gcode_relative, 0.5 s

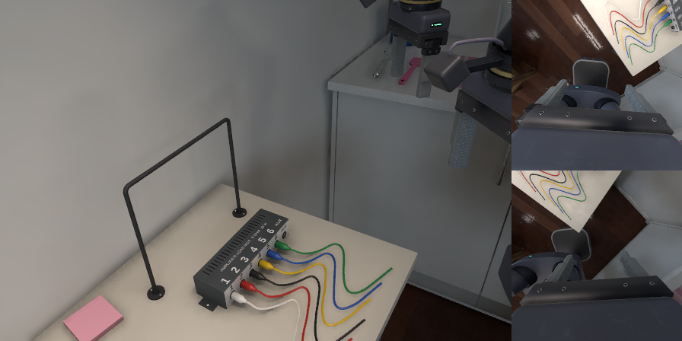R 299 -370 327, 0 0 -100, -3 -100 0, 89. L 374 -50 336, 0 0 -100, 0 -100 0, 110. Camera 673 264 618, -12 -82 -55, -98 19 -7

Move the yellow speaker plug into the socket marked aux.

T1 G91 G1 X88.4 Y28.2 Z-41.8 A-0.3 B-0.2 C-10.8 S55.8
